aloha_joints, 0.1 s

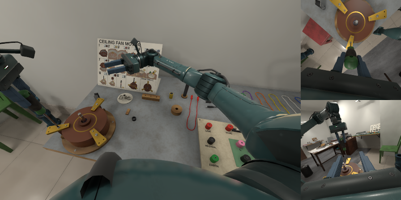R joints 70 20 -65 51 -26 72 -90, 578 5 253, -14 99 0, 99 14 1, 48. L joints 129 47 -124 96 -65 84 131, 472 267 250, 0 0 -100, -100 -2 0, 32. Torso joints 396. Base. Head -18 46. Camera 106 -26 506, 66 -22 -72, -32 -95 0
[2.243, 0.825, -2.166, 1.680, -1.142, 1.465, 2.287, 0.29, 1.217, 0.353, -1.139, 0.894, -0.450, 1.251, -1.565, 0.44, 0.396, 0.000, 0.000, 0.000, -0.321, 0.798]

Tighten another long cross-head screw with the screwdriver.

[2.237, 0.827, -2.167, 1.683, -1.148, 1.459, 2.186, 0.00, 1.215, 0.351, -1.139, 0.890, -0.451, 1.252, -1.567, 0.44, 0.397, 0.000, 0.000, 0.000, -0.321, 0.797]
